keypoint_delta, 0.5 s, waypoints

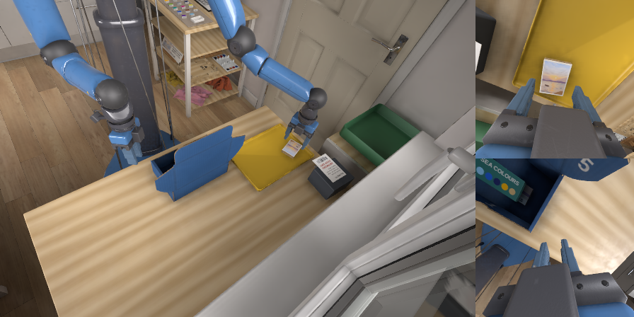R -231 682 489, 11 98 -14, -14 -12 -98, 25. L 350 772 702, 0 100 0, -82 0 57, 72. Base. Camera 834, 11 79 60, 99 -14 0

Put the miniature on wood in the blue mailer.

R500500500 L498543497502500500501499499 B500500500
